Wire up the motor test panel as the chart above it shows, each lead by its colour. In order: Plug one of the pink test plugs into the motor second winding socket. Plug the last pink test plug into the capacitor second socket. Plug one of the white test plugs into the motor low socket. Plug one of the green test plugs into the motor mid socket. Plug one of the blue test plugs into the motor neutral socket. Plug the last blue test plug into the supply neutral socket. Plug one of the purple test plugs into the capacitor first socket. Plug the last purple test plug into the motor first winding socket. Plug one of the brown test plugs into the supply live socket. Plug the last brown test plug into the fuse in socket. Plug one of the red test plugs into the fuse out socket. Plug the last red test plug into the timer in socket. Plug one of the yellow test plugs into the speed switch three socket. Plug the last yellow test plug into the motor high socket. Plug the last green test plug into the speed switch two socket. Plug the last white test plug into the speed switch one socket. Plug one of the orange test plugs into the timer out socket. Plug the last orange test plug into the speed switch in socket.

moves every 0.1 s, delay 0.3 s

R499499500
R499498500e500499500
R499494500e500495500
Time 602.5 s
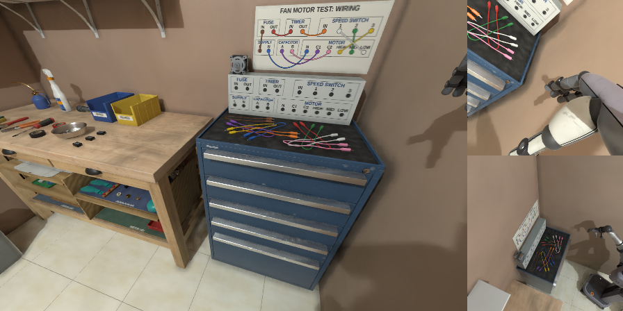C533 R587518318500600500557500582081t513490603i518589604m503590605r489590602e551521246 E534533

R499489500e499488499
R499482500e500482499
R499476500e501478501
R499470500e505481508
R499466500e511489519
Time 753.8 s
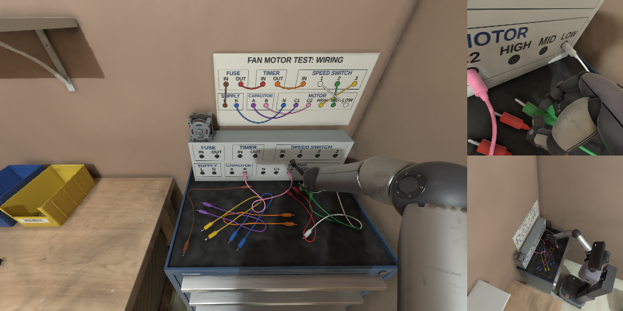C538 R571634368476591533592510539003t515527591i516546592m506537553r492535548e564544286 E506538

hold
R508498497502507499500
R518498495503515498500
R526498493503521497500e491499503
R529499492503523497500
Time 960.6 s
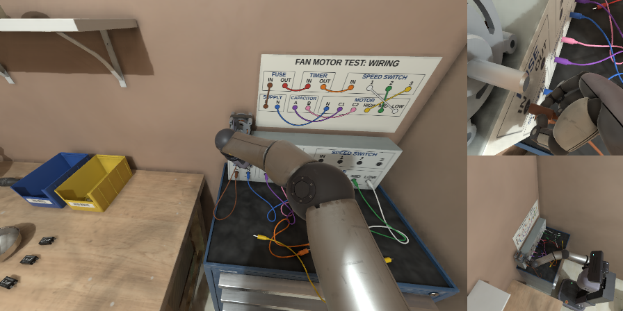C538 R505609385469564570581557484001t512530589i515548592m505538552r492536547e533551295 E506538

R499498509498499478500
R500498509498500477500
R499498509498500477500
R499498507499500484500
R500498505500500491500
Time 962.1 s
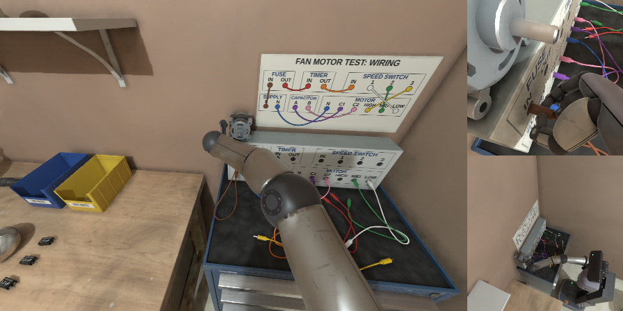C538 R505609384487573568593532483001t513529590i515550592m505537556r492535550e523556294 E506538

R498480483t500498500i500502500
R498476475
R497474468i500499500
R496472465
R496472465
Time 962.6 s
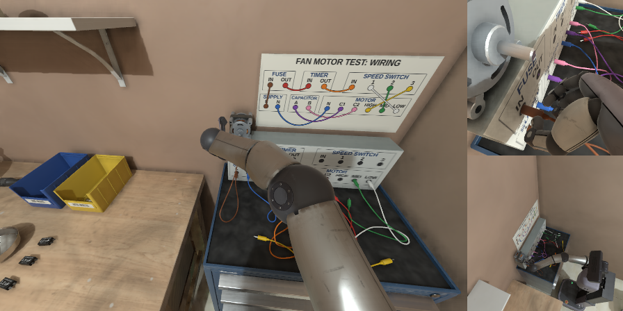C538 R505604381487573568593532483009t515524590i515555591m505536562r492534556e524551292 E506538

R496472465
R497473465
R497473465e506471475
R496473465
R496474467
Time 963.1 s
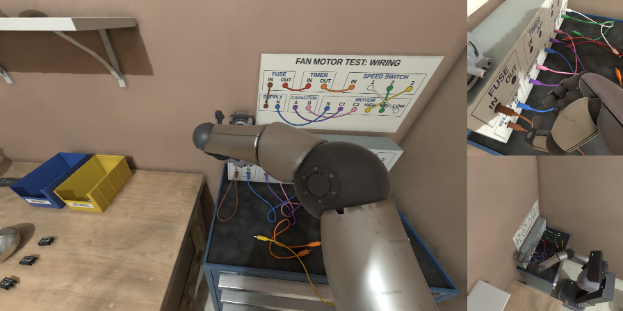C538 R503591365487572568593532484009t515524590i515555591m505536562r492534556e530533283 E506538

R497481476
hold
hold
hold
hold
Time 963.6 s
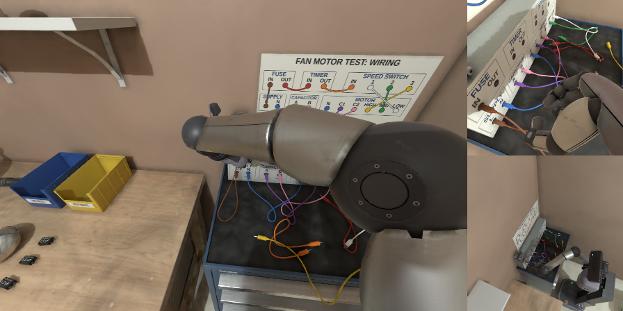C538 R502582355487572568593532484009t515524590i515555591m505536562r492534556e532525275 E506538

hold
hold
R503499502500499500500
R510499507500497500500
R519499514500495501500e521503506
R528500520500493501500e532506509
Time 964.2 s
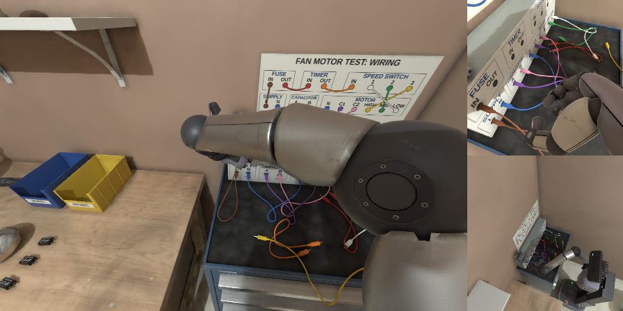C538 R502582354487573568593532484009t515524590i515555591m505536562r492534556e532524274 E506538

R538502525501490502500e542509510
R548505529501488501500e549512510
R559509530502487500500e557517508
R568515529502486499500e563522506
R576522527503485497500e567528502
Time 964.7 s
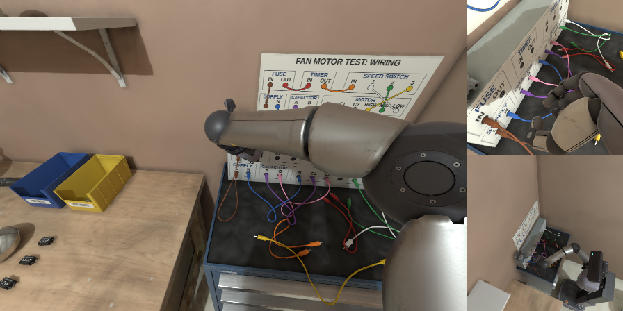C538 R514582363478572566594533494009t515524590i515555591m505536562r492534556e545527277 E506538

R583529522503485496500e569534497
R588536515503485494500e569539491
R591543506502486492500e568543484
R591548497502486490500e564546478
R588552488501487489500e558547472
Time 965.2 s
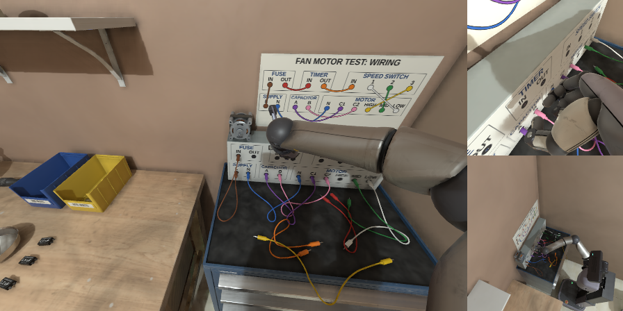C538 R542590373468571563594531513009t515524590i515555591m505536562r492534556e566535278 E506538

R583554480501487488500e551546467
R576553473500489487500e544543463
R567550468499490487500e537540461
R558545466498491488500e530535461
R548540466498492489500e523529465
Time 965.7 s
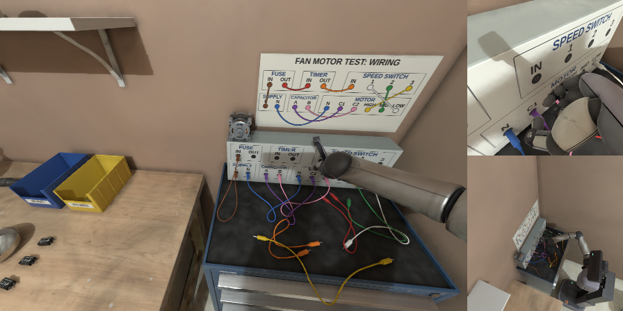C538 R582614368467576557593515534009t515524590i515555591m505536562r492534556e596558266 E506538

R538533470498494491500e517523469
R528525475498495493500
R518516483499497495500
R509508490
R503503496
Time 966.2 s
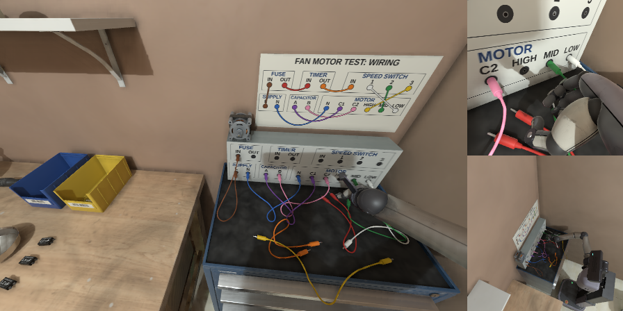C538 R601630356473581552590503543009t515524590i515555591m505536562r492534556e604568254 E506538

hold
hold
hold
hold
hold
hold
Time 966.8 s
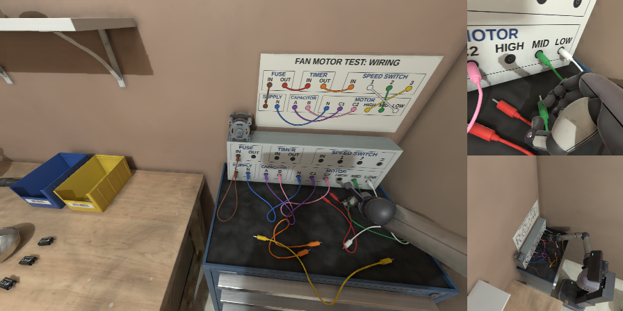C538 R605633353474582551589500545009t515524590i515555591m505536562r492534556e606571250 E506538

hold
R496502509498502501500
R493505518496505502500
R490507525494507502500
R489509526494508502500
R491511521
R494514514498503501500
R496514508
R497512505
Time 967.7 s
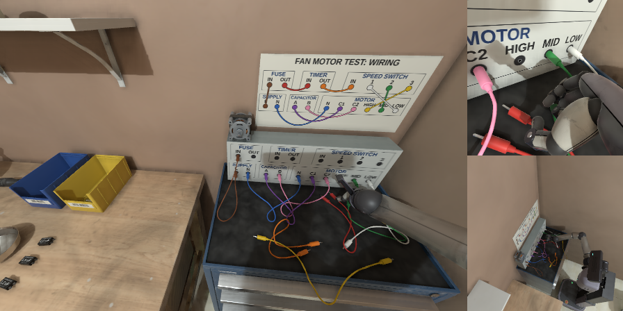C538 R602636361476585547592505538009t515524590i515555591m505536562r492534556e600569263 E506538

R497509502
R496507501
R497505499
R497503498
hold
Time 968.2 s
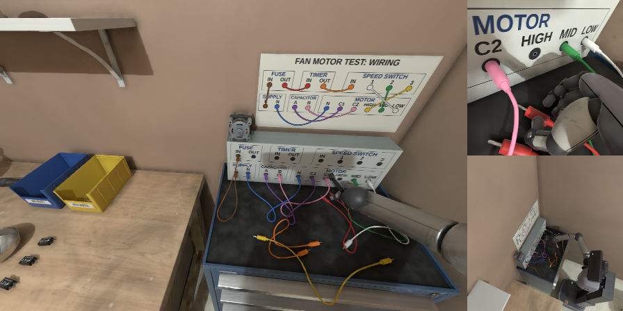C538 R601641364476585547593506536009t515524590i515555591m505536562r492534556e598570267 E506538

hold
Ri500500501
Rr500500499
hold
hold
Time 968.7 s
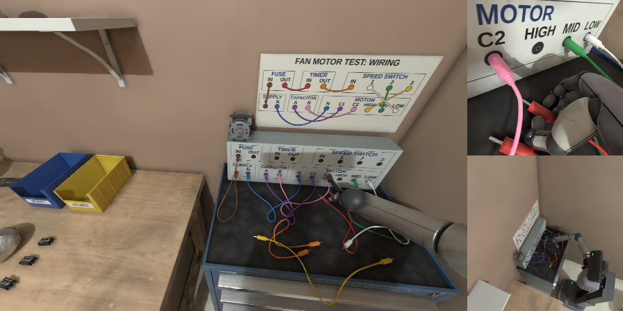C538 R601642364476585547593506536009t515524590i515555591m505536562r492534556e598571268 E506538

hold
Rt500505500i500495500
hold
Ri501495500
Rt500498500i501495500r500500501
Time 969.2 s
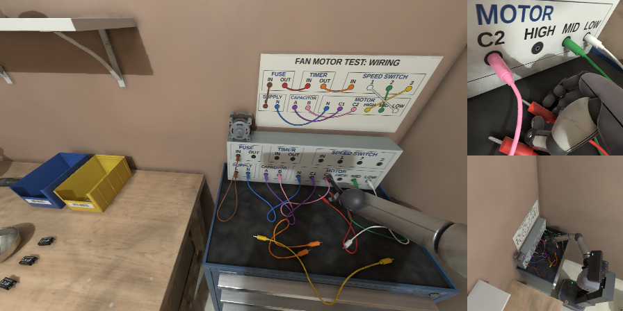C538 R601642364476585547593506536009t515524590i515554592m505536562r492534555e598571268 E506538

Rt500500499i500497499
Rt501506497i501492496m500500498r500500498
Rt501513494i502489493m500500497
Rt502514494i503488493
R499498500t501509496i502492496m500500497r500500498
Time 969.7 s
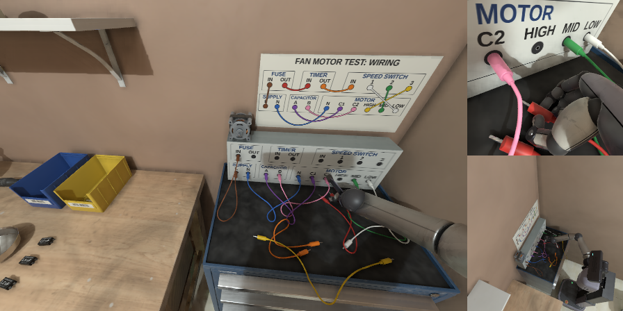C538 R601642364476585547593506536003t515526590i515548591m505536562r492534555e598571268 E506538

R499495500t500506498i500495498r500500498
R499492500m500500497r500500498
R499487500i500494497r500500498
R499483499m500500497r500500498
R499482499
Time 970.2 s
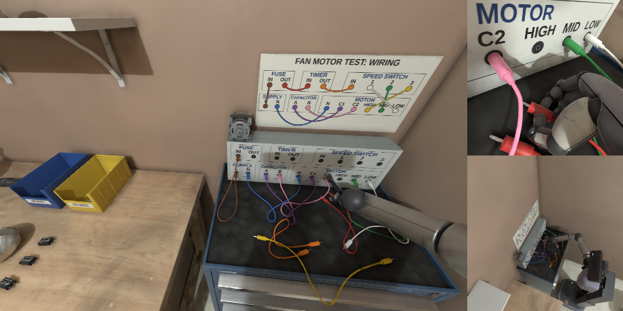C538 R600642364476585547593506536001t514528590i516548592m506537558r492534552e598570267 E506538

R498483499m500500498r500501498
hold
R499493500
Rm500501499r500501498
hold
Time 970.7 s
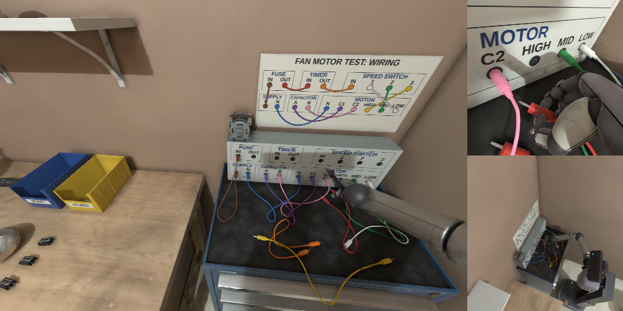C538 R600637364476585547593506536001t514528590i516548592m506537554r492534549e599568266 E506538

hold
hold
hold
hold
hold
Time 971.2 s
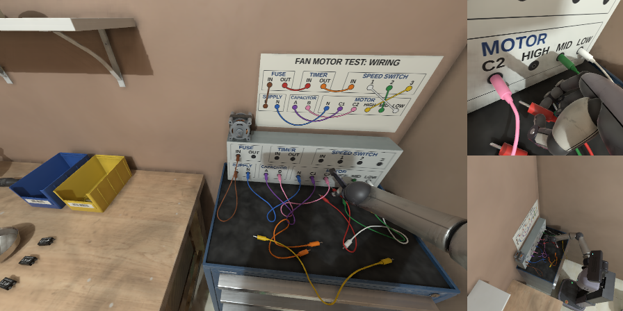C538 R600635364476585547593506536002t514528590i516548592m506538553r492536547e599568265 E506538

hold
R501488491504502503500
R503475483509505507500
R504461475514507511500
R503452470517508512500
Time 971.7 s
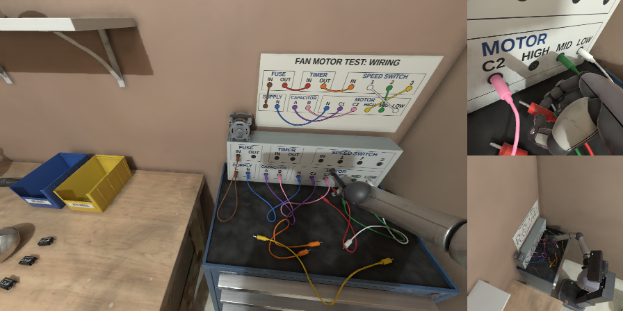C538 R600635364476585547593506536002t514528590i516548592m506538553r492536547e599568265 E506538

R501446467518508512500t502507497
R499441467518508511500t502508496i501492495
R496439466516507509500t502510496i501491495
R494438466513505507500t502511495i501490494
R491438465509501504500t502512494i502488493
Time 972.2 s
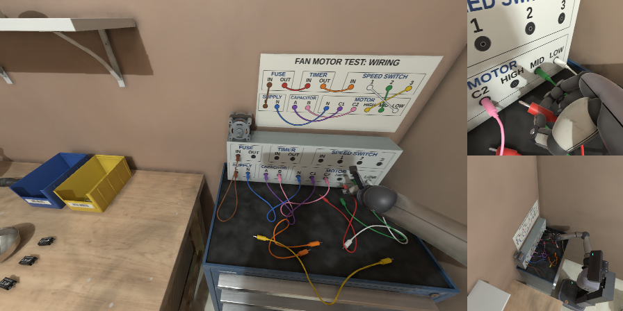C538 R602620355471571564595512530002t514528590i516548592m506538553r492536547e606569248 E506538

R488439464505498503500t502513493i502487492
R486440463502496502500
R484441462500495502500
R483442461499496502500
R482443460499497503500
